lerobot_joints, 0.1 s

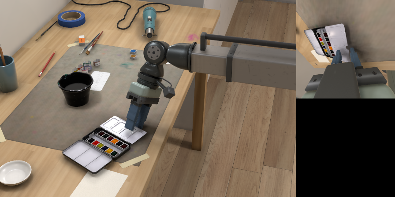R joints 48 87 168 80 29 -78 16, 649 -514 776, 46 19 -87, -80 -32 -50, 30. Camera 1116 471 1634, -38 -73 -58, -88 47 -1
{"j1.pos": 48.1, "j2.pos": 87.3, "j3.pos": 167.6, "j4.pos": 80.4, "j5.pos": 28.8, "j6.pos": -78.2, "j7.pos": 16.1, "grip.pos": 32}

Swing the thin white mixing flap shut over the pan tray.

{"j1.pos": 47.6, "j2.pos": 87.5, "j3.pos": 168.1, "j4.pos": 81.1, "j5.pos": 28.6, "j6.pos": -78.2, "j7.pos": 16.7, "grip.pos": 32}
